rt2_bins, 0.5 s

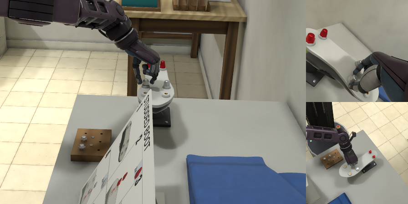R 586 -88 970, 1 0 -100, 100 0 1, 11, tips 11 23 105, 15 55 106, 6 38 58, -8 34 53, -18 34 48. Base. Camera 583 -1344 1499, 2 90 -43, 100 0 4

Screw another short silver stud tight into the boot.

0 128 128 128 128 128 128 255 133 141 126 127 114 125 128 128 128 128 128 128 128 128 128 128 128 128
